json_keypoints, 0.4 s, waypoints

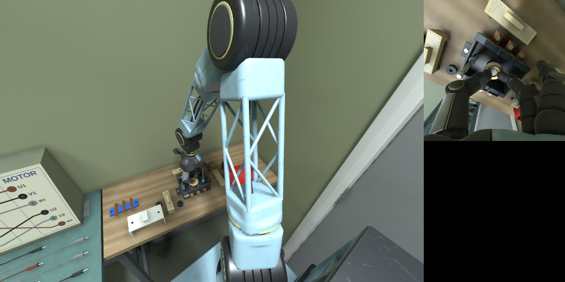R 510 -101 918, 1 0 -100, 32 -95 0, 10, tips 0 -17 176, 30 95 176, 0 16 179, -30 95 176. Camera 8 154 1648, 61 -44 -66, -59 -81 0
{"arm": {"points": [509.0, -101.1, 1037.5, 505.4, -86.8, 917.5, 515.0, -115.0, 917.5], "thumb": [0.0, -17.0, 176.1], "index": [30.3, 95.0, 175.9], "middle": [0.0, 16.2, 178.8], "ring": [-30.3, 94.6, 176.1]}}

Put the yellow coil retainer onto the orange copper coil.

{"arm": {"points": [508.6, -101.1, 1026.1, 506.7, -91.4, 906.1, 513.1, -110.4, 906.1], "thumb": [0.0, 20.7, 152.4], "index": [30.3, 94.7, 176.1], "middle": [0.0, -37.9, 137.8]}}
